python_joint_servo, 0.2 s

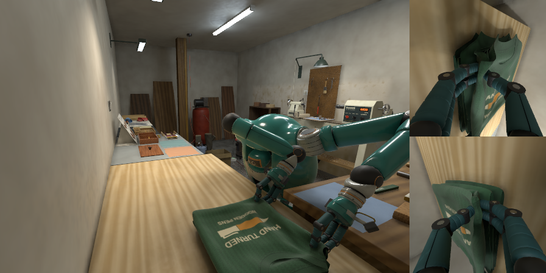R joints 139 -6 -90 85 -106 100 135, 384 197 68, 67 -19 -72, -69 19 -70, 4, tips 0 -11 145, 12 9 146, -12 10 146. L joints 96 130 -95 129 -88 17 6, 448 439 69, 67 -19 -72, 69 -19 70, 3, tips 0 15 146, 12 -5 147, -12 -6 146. Torso joints 386. Base. Camera 970 621 474, -59 -78 -21, -80 60 0
right.servo_j([2.429, -0.102, -1.577, 1.489, -1.844, 1.739, 2.362])
right.gripper.move(0.004)
right.move_thumb(0.000, -0.011, 0.145)
right.move_index(0.012, 0.009, 0.146)
right.move_middle(-0.012, 0.010, 0.146)
left.servo_j([1.672, 2.275, -1.666, 2.249, -1.537, 0.305, 0.111])
left.gripper.move(0.003)
left.move_thumb(0.000, 0.015, 0.146)
left.move_index(0.012, -0.005, 0.147)
left.move_middle(-0.012, -0.006, 0.146)
torso.move(0.386)
base.move(0.000, 0.000, 0.000)

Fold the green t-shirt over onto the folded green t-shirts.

right.gripper.move(0.025)
right.move_thumb(0.000, -0.028, 0.145)
right.move_index(0.012, 0.026, 0.146)
right.move_middle(-0.012, 0.027, 0.147)
left.gripper.move(0.022)
left.move_thumb(0.000, 0.027, 0.145)
left.move_index(0.012, -0.023, 0.147)
left.move_middle(-0.012, -0.026, 0.147)
